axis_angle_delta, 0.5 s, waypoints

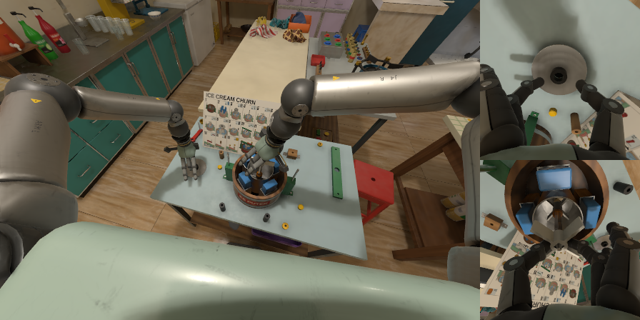R 479 -23 226, 16 15 -98, -61 79 2, 23, tips 0 -23 144, 23 78 145, 0 18 146, -23 80 145. L 530 312 59, -4 -1 -100, 97 25 -4, 51, tips 0 36 145, 23 -101 131, 0 -34 146, -23 -102 129. Base. Camera 126 12 736, 55 8 -83, 14 -99 0

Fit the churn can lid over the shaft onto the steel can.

right position: 0.1 -0.1 -4.8; rotation: 0.13 0.99 0.00 0.4; gripper: 0.7; thumb: 0.0 1.0 -0.3; index: 0.0 0.0 0.0; middle: 0.0 -1.5 -0.6; ring: 0.0 0.0 0.0
left position: 0.0 0.0 0.0; gripper: 5.2; thumb: 0.0 0.1 0.0; index: 0.0 -0.3 -0.3; middle: 0.0 -0.1 0.0; ring: 0.0 0.0 0.0
base: 0.0 0.0 0.0
